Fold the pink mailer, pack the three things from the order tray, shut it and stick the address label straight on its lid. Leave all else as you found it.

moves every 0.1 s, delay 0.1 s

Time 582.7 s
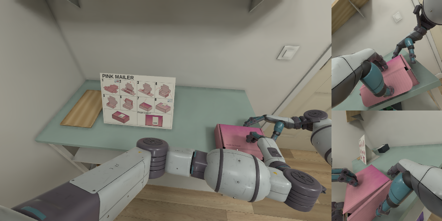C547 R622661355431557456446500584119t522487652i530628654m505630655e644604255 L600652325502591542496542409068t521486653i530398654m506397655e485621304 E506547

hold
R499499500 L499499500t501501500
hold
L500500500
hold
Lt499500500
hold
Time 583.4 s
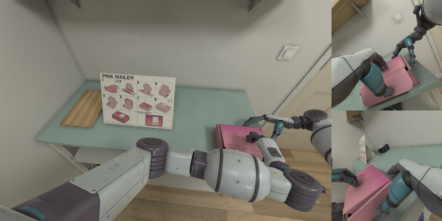C547 R621661355431557456446500584119t522487652i530629654m505630655e644604255 L600651325502591542496542409069t522487653i530398654m506397655e485621304 E506547

hold
Lt499499500
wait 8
R500500499 L496492498500505500500t500498500i500502501m500502500e490506500
R500499498 L493483496500509500500t500495500i500505501m500505500e481509500
R499499497 L493478497500507500500i500505500m500505500e486505502
R499498498 L497477500t500496500i500505500m500505500e497497504
R500500497 L500478501t500496500i500505500m500505500e503493505
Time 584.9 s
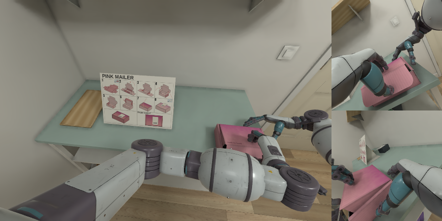C547 R621660354431558456446500584119t522487652i530629654m505630655e644604254 L598645324505591542488542410061t522483653i530402655m506401655e480623304 E506547

R501500498 L502478503t500496500m500504500e504492506
R501500497 L502477505t500496500i500502500e504490508
R499499497 L501478506t500498500i500502500e504484513
R499498498 L500478507t500494499i500504499m500503499e504483513
R500499498 L501479508t500499500i500499500m500501500e503487510
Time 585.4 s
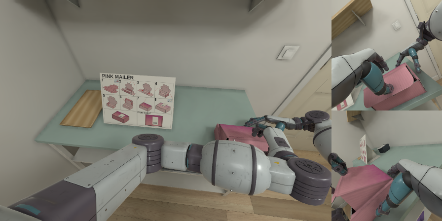C547 R621660352431557456446500584119t522487652i530629654m505630655e645604252 L598634326506591541488542410051t522479653i530407655m506406655e482618308 E506547

L501488505i500498500
Lm500499500
L500500500
hold
hold
hold
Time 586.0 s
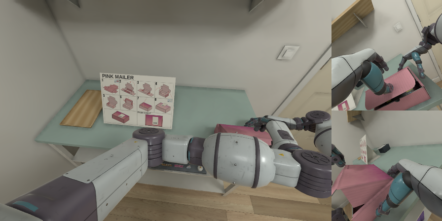C547 R621660352431557456446500584119t522487652i530629654m505630655e646604251 L598628328505591542488542410050t522477653i530407655m506407654e483614311 E506547

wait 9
L500504496
L500509493
L500513496
L500514503
L501515507
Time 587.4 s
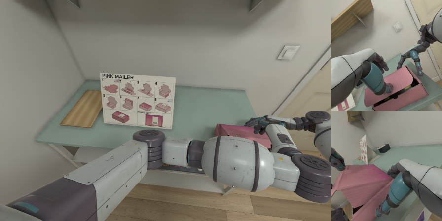C547 R621660352431557456446500584119t522487652i530629654m505630655e646604251 L598631326505591542488542410050t522477653i530407655m506407654e483616309 E506547

L501515509t500499500e496501500
L501512510
L501510512
L501510513
L502508513
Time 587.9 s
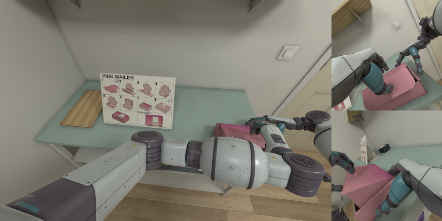C547 R621660352431557456446500584119t522487652i530630653m505630655e646604251 L599638331505591541488542410051t522478654i530407655m506407654e481617309 E506547

L501505509t500497499
hold
Lt500495499
R499500499i501497501 L501500501t500495500
Ri501496501 Lt500495500
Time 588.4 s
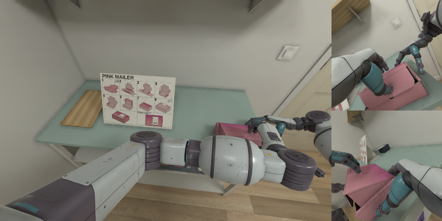C547 R621660352431557457447500585119t522487652i529632653m505630655e646604251 L599640334505591541488541410052t521479653i530407655m506407654e480617309 E506547

Lt500495500
Lt501494500
Ri501495502
Ri501494502
hold
